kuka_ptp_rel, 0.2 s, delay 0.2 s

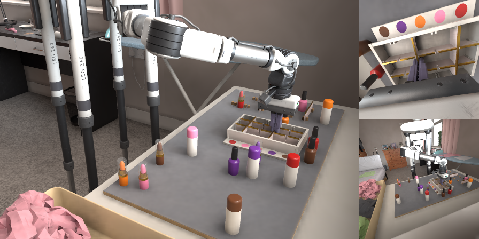R joints 26 93 -105 102 90 -75 -32, 697 203 50, 0 1 -100, -95 -31 0, 2. Torso joints 634. Base. Camera 1224 -638 540, -69 59 -43, 65 76 0

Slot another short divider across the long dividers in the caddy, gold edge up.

GRIP(12.8)
